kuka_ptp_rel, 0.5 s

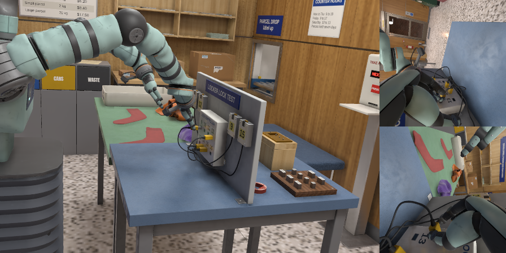R joints 122 19 -136 73 -127 -10 -130, 610 62 998, 52 0 -86, 6 100 4, 4, tips 17 27 104, 16 50 106, 5 37 53. L joints 99 79 -96 115 112 -29 -44, 509 170 1049, 53 -1 -85, 0 100 -1, 28, tips 13 -11 104, 13 -67 105, 5 -37 63. Torso joints 269. Base. Camera 209 -1124 1338, 30 92 -27, 95 -29 8

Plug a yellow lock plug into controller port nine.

R: PTP_REL {A1 1.29, A2 0.17, A3 -0.88, A4 1.46, A5 -1.31, A6 -3.10, A7 -0.50}
R: GRIP(0.0)
L: PTP_REL {A1 0.09, A2 0.39, A3 -0.05, A4 0.47, A5 -0.25, A6 0.10, A7 0.18}
L: GRIP(28.0)
